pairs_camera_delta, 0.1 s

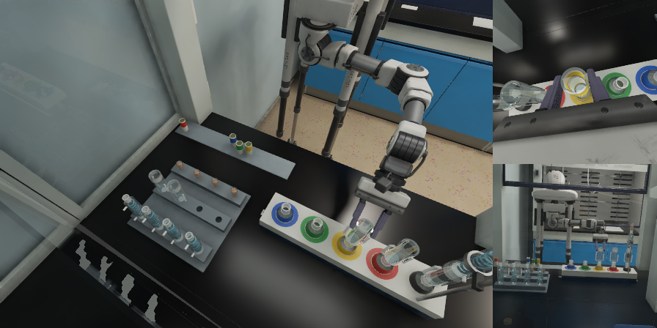R 301 165 634, -33 91 24, -86 -39 33, 42. Base. Camera 862, -4 -57 -82

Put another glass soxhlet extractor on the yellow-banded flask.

position x=+0 y=+3 z=+3 rotation rx=+0.4 ry=+0.0 rz=+0.0 grip=+20 | base forward=+0 left=+0 turn_left=+0.0
